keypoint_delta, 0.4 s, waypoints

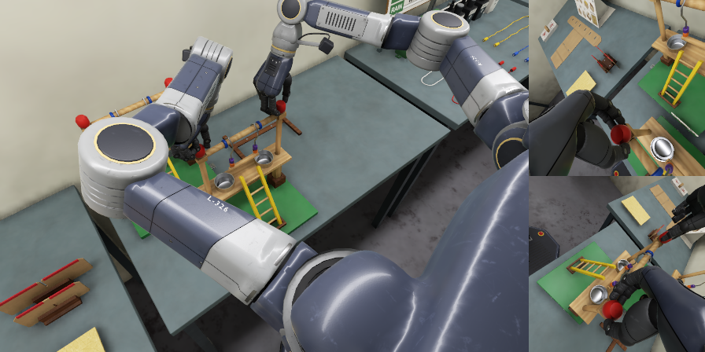R 37 584 658, 15 97 18, -62 24 -75, 27, tips 15 26 124, 23 68 125, 7 67 125, -10 40 66, -21 39 59. L -161 582 506, 22 97 10, 87 -24 42, 27, tips 15 -26 125, 24 -67 126, 6 -67 126, -10 -40 66, -21 -39 60. Base. Camera 951, 0 81 59, 100 1 0

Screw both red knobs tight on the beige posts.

R500500500491503487511495512t501507499i500498499m500497499r500500497l500500497 L501499500485505492514497506t501489497i499504499m500504498r500500497l501500497 B500500500
